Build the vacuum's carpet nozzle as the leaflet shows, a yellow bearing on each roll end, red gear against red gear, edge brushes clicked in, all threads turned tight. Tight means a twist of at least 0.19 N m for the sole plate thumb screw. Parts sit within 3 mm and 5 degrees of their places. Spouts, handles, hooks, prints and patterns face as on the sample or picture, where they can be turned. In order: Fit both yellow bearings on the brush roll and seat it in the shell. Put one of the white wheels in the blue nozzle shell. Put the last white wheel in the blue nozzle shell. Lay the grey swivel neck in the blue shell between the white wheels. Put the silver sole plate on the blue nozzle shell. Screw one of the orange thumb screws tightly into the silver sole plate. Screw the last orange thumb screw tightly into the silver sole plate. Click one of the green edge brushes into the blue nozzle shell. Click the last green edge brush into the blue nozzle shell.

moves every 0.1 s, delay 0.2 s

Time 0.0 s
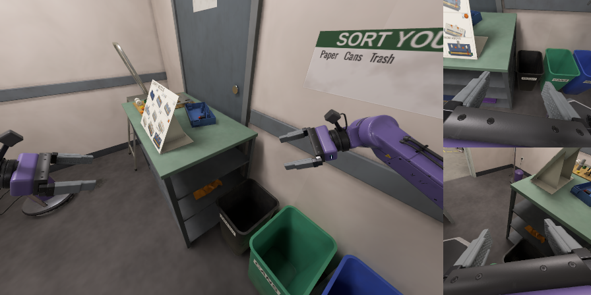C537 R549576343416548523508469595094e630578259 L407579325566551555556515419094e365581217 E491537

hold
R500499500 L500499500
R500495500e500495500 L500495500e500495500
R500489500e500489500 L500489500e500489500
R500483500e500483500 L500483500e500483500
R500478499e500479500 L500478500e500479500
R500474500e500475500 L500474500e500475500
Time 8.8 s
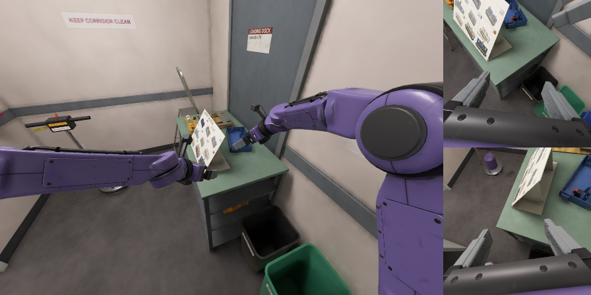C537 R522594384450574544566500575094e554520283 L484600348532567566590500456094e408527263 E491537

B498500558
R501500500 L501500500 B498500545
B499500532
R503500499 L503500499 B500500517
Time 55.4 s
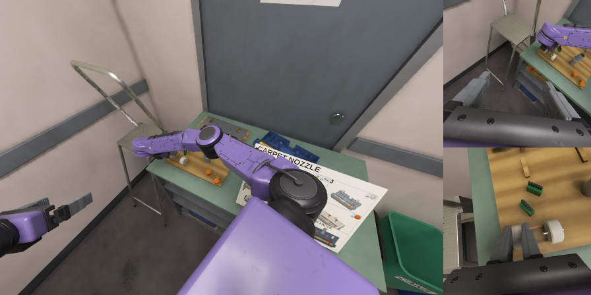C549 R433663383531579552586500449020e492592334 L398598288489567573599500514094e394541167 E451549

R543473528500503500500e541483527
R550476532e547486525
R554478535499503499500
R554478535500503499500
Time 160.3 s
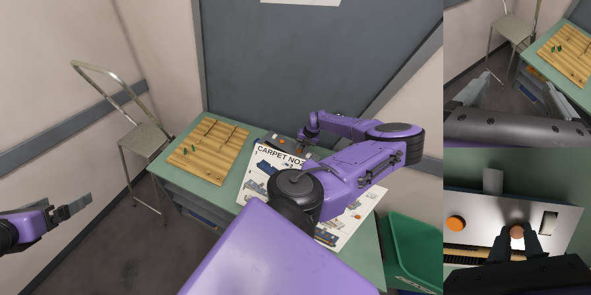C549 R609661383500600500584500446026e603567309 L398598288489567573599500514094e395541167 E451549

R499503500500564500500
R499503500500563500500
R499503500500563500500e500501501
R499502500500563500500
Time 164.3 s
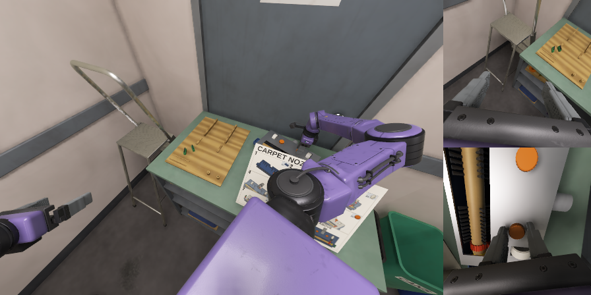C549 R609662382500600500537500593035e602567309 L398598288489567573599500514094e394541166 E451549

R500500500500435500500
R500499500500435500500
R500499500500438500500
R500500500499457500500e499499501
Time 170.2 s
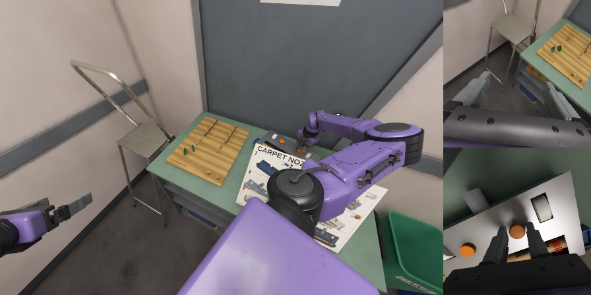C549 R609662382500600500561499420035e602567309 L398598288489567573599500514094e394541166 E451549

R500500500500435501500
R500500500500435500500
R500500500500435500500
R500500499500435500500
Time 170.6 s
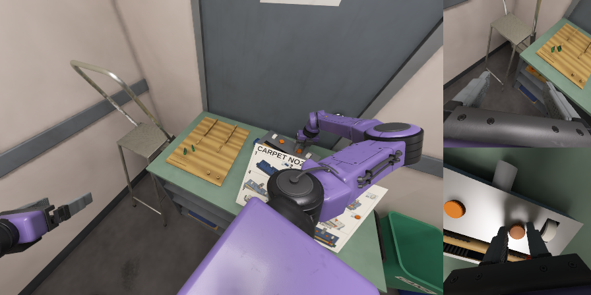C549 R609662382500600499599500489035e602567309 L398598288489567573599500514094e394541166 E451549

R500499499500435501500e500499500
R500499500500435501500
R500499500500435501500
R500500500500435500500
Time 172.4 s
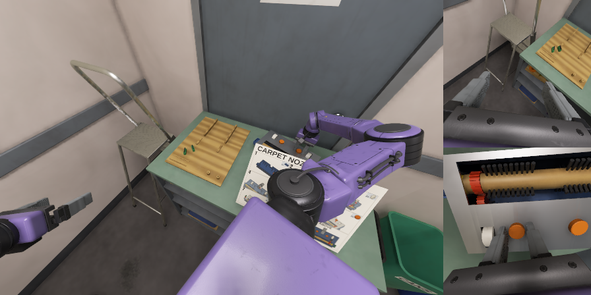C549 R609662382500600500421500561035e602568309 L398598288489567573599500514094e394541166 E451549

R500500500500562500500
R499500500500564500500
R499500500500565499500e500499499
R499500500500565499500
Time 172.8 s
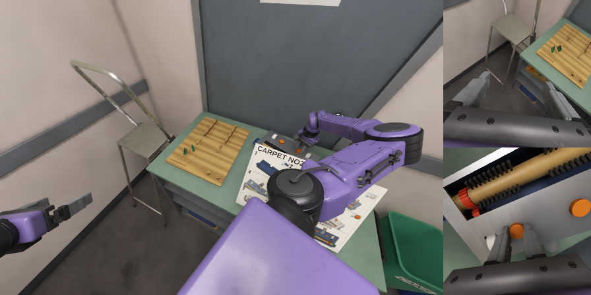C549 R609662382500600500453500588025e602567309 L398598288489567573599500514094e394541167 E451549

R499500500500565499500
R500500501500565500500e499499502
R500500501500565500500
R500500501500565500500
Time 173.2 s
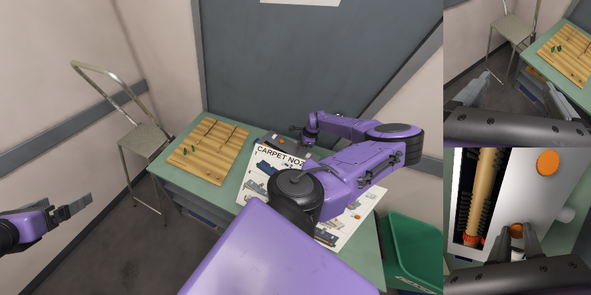C549 R609662382500600500531500595025e602568309 L398598288489567573599500514094e394541167 E451549

R500500501500565500500
R500500501500565500500e500500500
R500500501500565499500
R500500501500565499500
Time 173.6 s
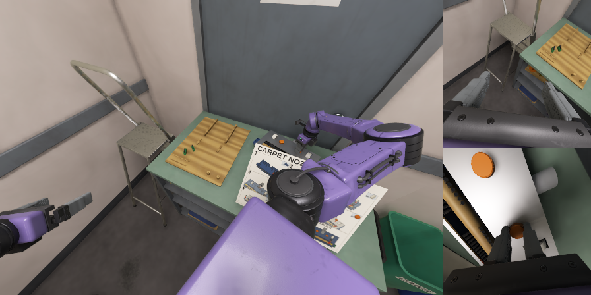C549 R609662382500600500590500543025e602568309 L398598288489567573599500514094e394541167 E451549

R500500501500565499500e500500499
R500500501500566499500
R501500501500566499500e499498501
R501500500500565499500
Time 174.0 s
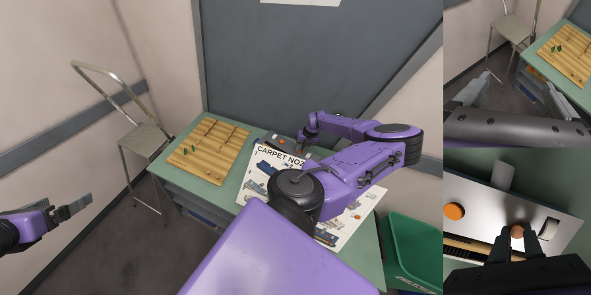C549 R609662382500600500594500465025e602568309 L398598288489567573599500514094e394541167 E451549

R500500501500565499500
R500500501500565499500
R500500501500565499500e499498501
R501500501500565499500
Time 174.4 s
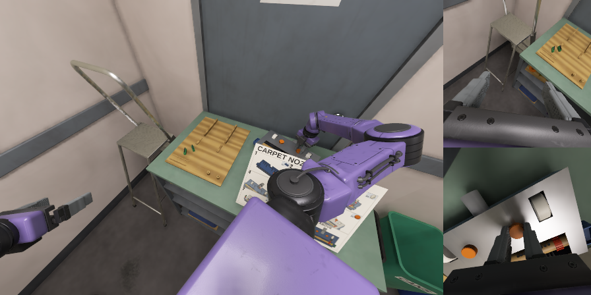C549 R609662382500600500539500408025e602568309 L398598288489567573599500514094e394541167 E451549

R501500500500565500500
R501500500500565500500
R501500500500565500500
R501500500500565500500e499498503
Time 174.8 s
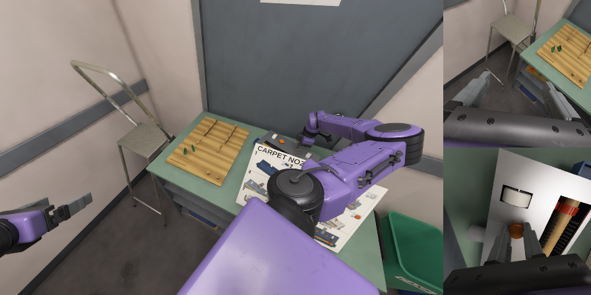C549 R609662382500600500460500408025e603567309 L398598288489567573599500514094e395541167 E451549

R501500500500565500500
R501500500500562500500
R500500500499543500500
R500500500499522500500
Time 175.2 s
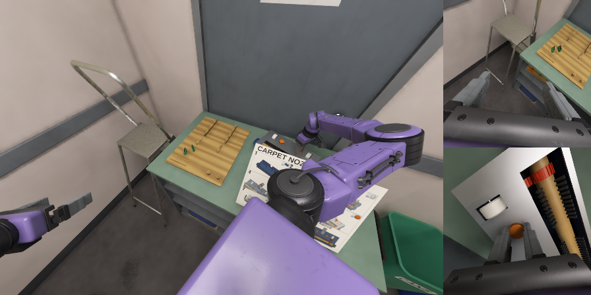C549 R609662382500600500406500465025e602568309 L398598288489567573599500514094e394541167 E451549

hold
R500500499500501500500
hold
hold
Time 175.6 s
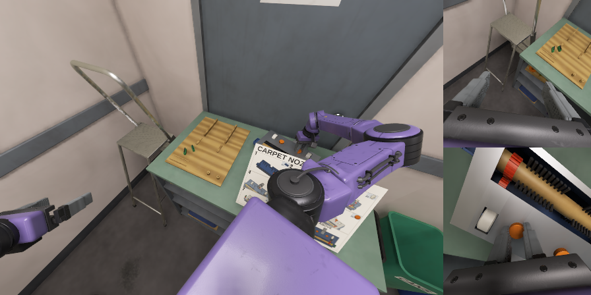C549 R609662383500600500400500503025e602568309 L398598288489567573599500514094e394541167 E451549

R500500499500477500510
R500500499500455500500
R500499500500438500500
R500499500500435500500e499497501
R500500500500435500500
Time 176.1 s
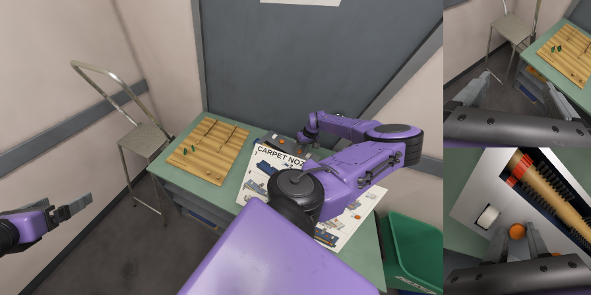C549 R609662382500600500402500480035e602568309 L398598288489567573599500514094e394541167 E451549

R500500500500435500500
R500500500500435500500
R500500500500435500500
R500500500500435501500e499498501
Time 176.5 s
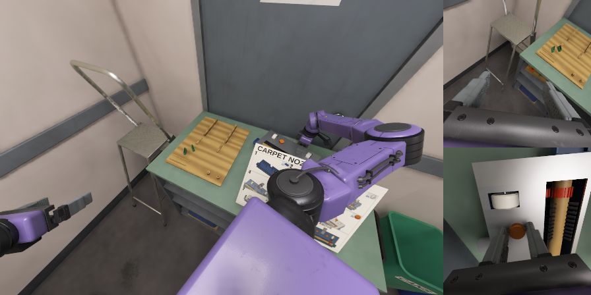C549 R609662382500600500446500416035e602567309 L398598288489567573599500514094e394541166 E451549

R500500500500435501500
R500499500500434500500
R500500500500434500500
R500500500500435500500
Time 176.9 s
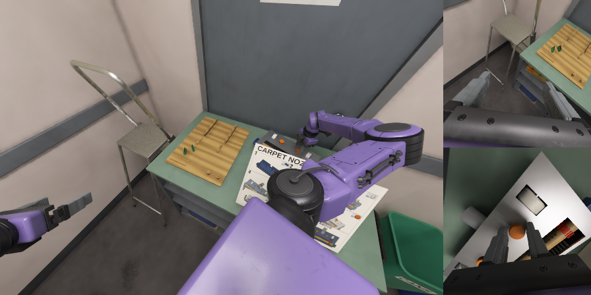C549 R609662382500600500524500403035e602567309 L398598288489567573599500514094e394541166 E451549

R500500500500435500500e499498502
R499500500500435500500
R499499500500435500500
R500500500500435500500
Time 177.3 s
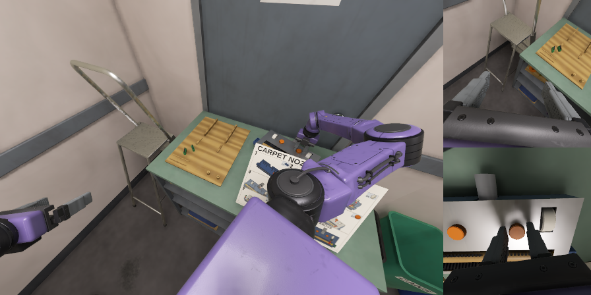C549 R609662382500600500587500451035e602567309 L398598288489567573599500514094e394541166 E451549

R501499500500435501500
R501500499500435501500e500500501
R500500500500435501500
R499500500500435500500
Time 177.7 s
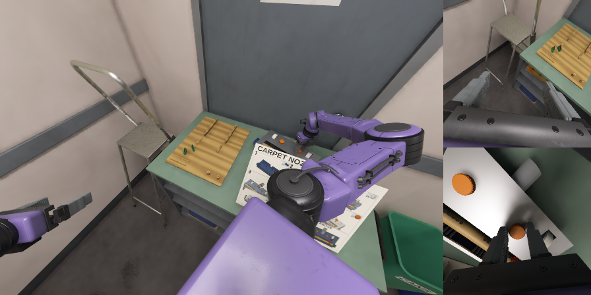C549 R609662382500600500596500529035e602567309 L398598288489567573599500514094e394541166 E451549

R499500500500434500500
R500500499500434500500e499497502
R500500499500435500500
R500500500500435500500
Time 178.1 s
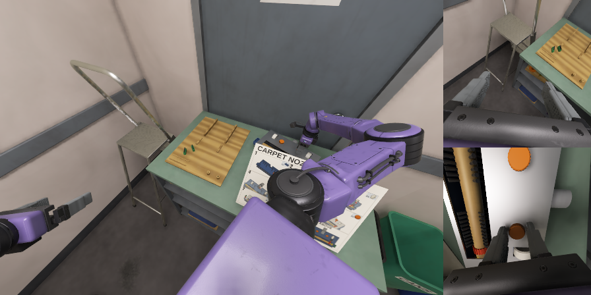C549 R609662382500600500545500589035e602567309 L398598288489567573599500514094e394541166 E451549

R500499500500435501500
R500500500500435501500
R500500500500439500500
R500500500500457500500
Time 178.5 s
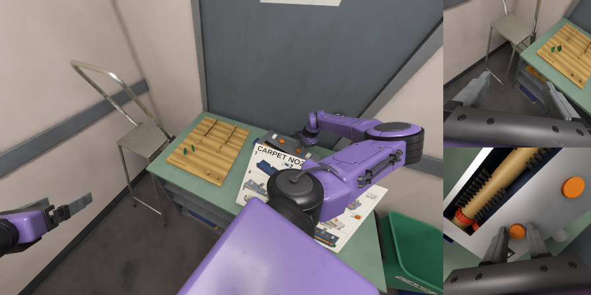C549 R609662382500600500466500594035e602567309 L398598288489567573599500514094e394541166 E451549

hold
hold
hold
hold
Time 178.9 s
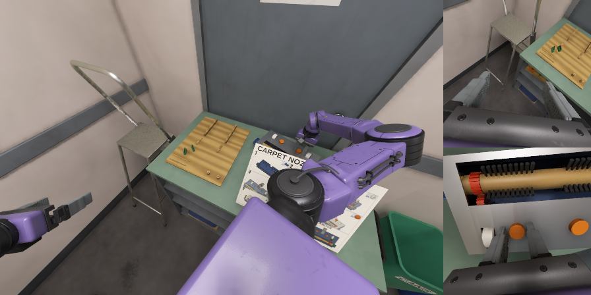C549 R609662382500600500420500561035e602568309 L398598288489567573599500514094e394541166 E451549

R500500500500522500465e499497501
R500500500500545499500
R500500500500562499500
R500500500500565499500e500500500
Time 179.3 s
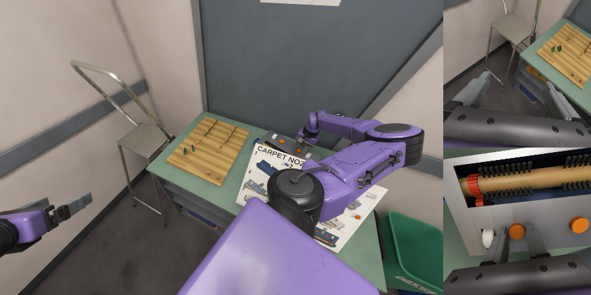C549 R609662382500600500429500571026e602568309 L398598288489567573599500514094e394541166 E451549

R500500500500565500500
R500500500500565500500e499498502
R500500500500565500500
R500500500500565500500
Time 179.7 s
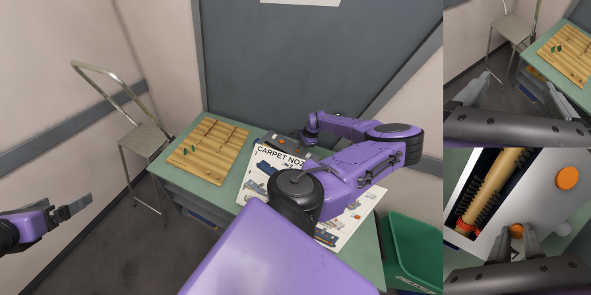C549 R609662382500600500501500600025e602568309 L398598288489567573599500514094e394541167 E451549

R500500500500565500500
R500500500500565500500
R500500500500566500500e499498503
R500500500500566500500
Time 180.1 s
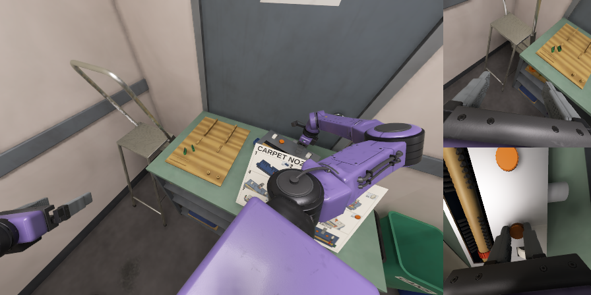C549 R609662382500600500573500568025e602567309 L398598288489567573599500514094e394541167 E451549

R500500500500565500500
R500500500500565500500
R500500500500565500500
R500500500500566500500
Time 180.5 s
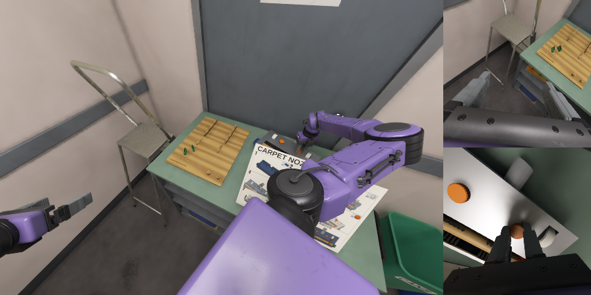C549 R609662382500600500600500494025e602567309 L398598288489567573599500514094e394541167 E451549

R500500500500565500500e499499503
R500500500500565500500
R500500500500565500500
R499500500500566500500
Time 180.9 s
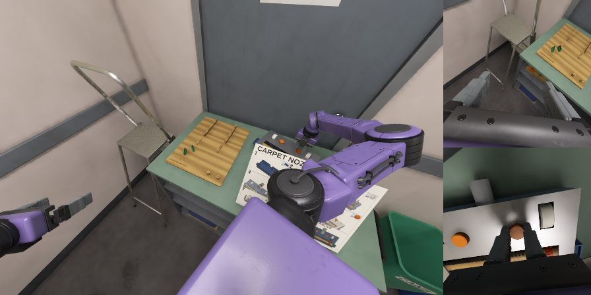C549 R609662382500600500565500424026e602568309 L398598288489567573599500514094e394541167 E451549

R499500500500565500500
R499500500500565500500e500501501
R499500500500565500500
R499500501500565500500
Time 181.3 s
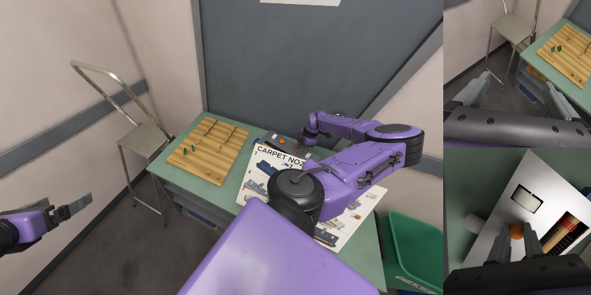C549 R609662382500600500489500401026e602568309 L398598288489567573599500514094e394541167 E451549

R499500501500566500500e499498501
R500500501500565500500
R500500501500565499500
R500500501500561499500
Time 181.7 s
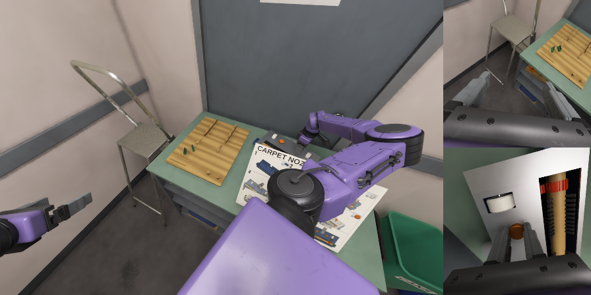C549 R609662382500600500420500439026e602568309 L398598288489567573599500514094e394541167 E451549

R500500501500543499500
hold
R500500501500506499500
hold
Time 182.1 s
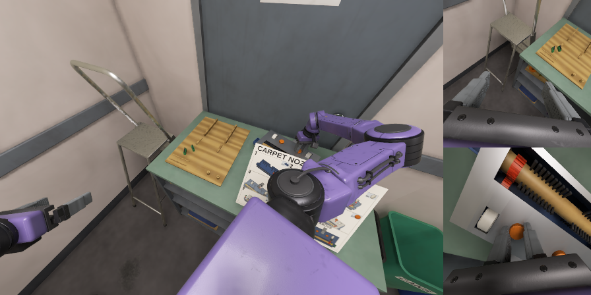C549 R609662382500600499400500501026e602568309 L398598288489567573599500514094e394540167 E451549

hold
R500500501500477499510
R500500501501454499509e500498500
R500500501500438500500
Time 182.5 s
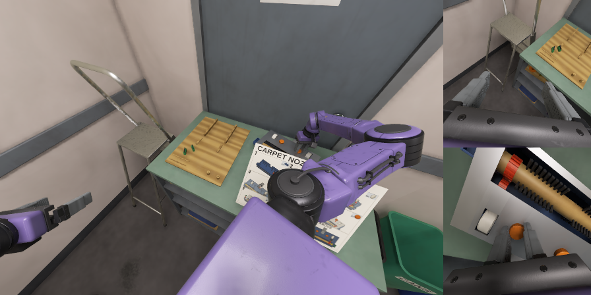C549 R609662382499600499400499503027e602568309 L398598288489567573599500514094e394541167 E451549

R501500500500435500500
R500500500500435500500
R500500499500435500500e499497501
R500499500500435500500
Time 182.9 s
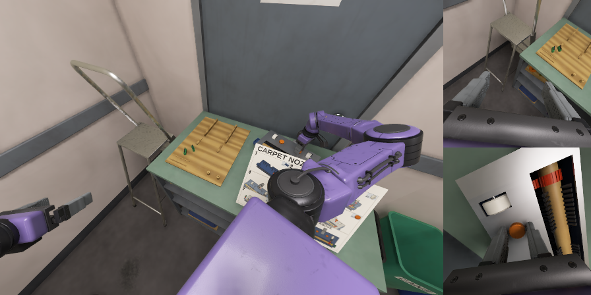C549 R609662382500600500424500435035e602568309 L398598288489567573599500514094e394541166 E451549

R500499500500435500500
R500500500500435500500
R501500499500435500500
R500500500500435500500e499497501
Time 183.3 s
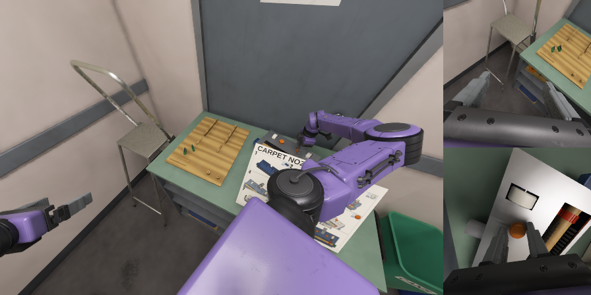C549 R609662382500600500494500400035e602567309 L398598288489567573599500514094e394540166 E451549

R500500500500435501500
R499500500500435501500
R500500500500435500500
R501499500500435500500
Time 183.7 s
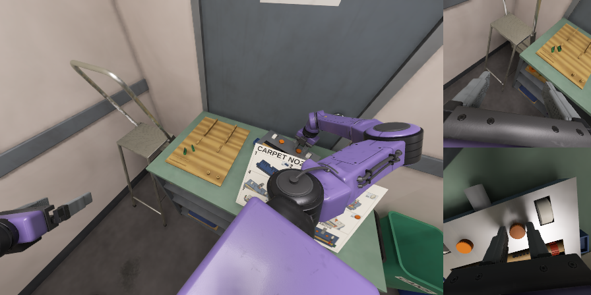C549 R609662382500600500568500427035e602567309 L398598288489567573599500514094e394541167 E451549

R501500500500435500500e499497500
R500500500500435501500
R499500500500435501500
R500500500500435500500
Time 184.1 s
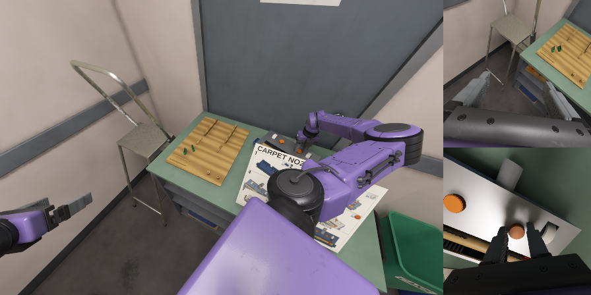C549 R609662382500600500600500498035e602568309 L398598288489567573599500514094e394541167 E451549

R500500500500435500500
R500500499500434500500e500499500
R500499500500435501500
R500499500500435501500
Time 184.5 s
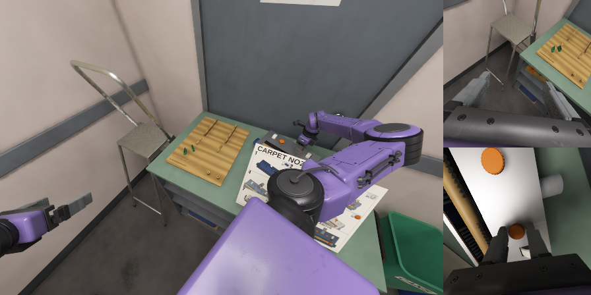C549 R609662382500600500570500571035e602568309 L398598288489567573599500514094e394541166 E451549

R500500500500435500500e499498502
R500500500500435500500
R500500500500435500500
R500499500500435501500
